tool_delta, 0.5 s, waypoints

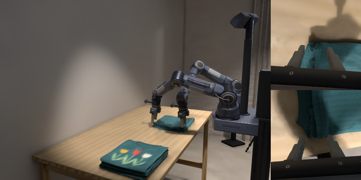R 371 540 1710, 9 99 10, 48 -13 87, 50. L 154 538 1836, -8 98 20, 48 -14 87, 50. Base. Camera 604, 0 16 99, 100 0 0

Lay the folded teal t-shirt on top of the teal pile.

R500490542500500500500 L494493540501497500500 B500500500
